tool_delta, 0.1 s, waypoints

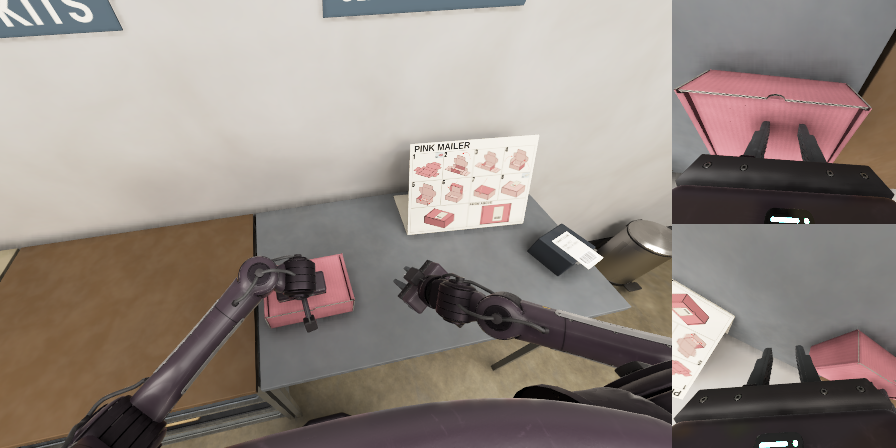R 175 649 356, -24 73 64, -66 36 -66, 32. L -88 685 330, -7 95 31, -98 0 -22, 40. Base. Head -12 50. Camera 772, 0 77 64, 100 0 0

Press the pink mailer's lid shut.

R506493504503494491500 L497505496500502500500 B500500500 E502500
